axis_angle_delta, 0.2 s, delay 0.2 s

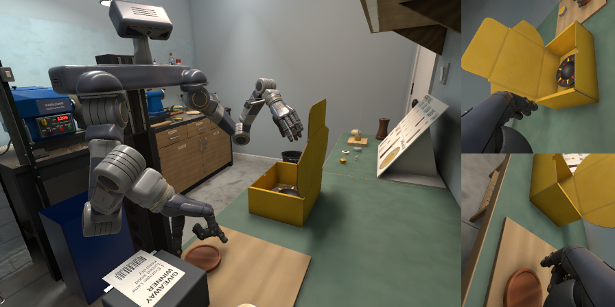R 482 -300 39, 31 -14 -94, 43 90 0, 68, tips 15 -10 124, 15 104 124, 6 43 74, -10 40 66, -21 39 60. L 489 244 153, 35 9 -93, -57 81 -14, 96, tips 15 12 123, 21 -106 124, 4 -106 125, -13 -107 122, -28 -104 102. Base. Camera 764 -605 388, -51 80 -32, 85 52 -6

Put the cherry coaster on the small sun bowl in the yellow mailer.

right position: 0.0 0.0 -1.6; rotation: -0.61 0.42 -0.68 0.1; gripper: 6.8; thumb: 0.0 0.0 0.0; index: 0.0 -0.1 0.0; middle: 0.0 0.0 0.0; ring: -0.1 0.0 0.1; little: 0.0 0.0 0.0
left position: 0.0 0.0 0.0
base: 0.0 0.0 0.0
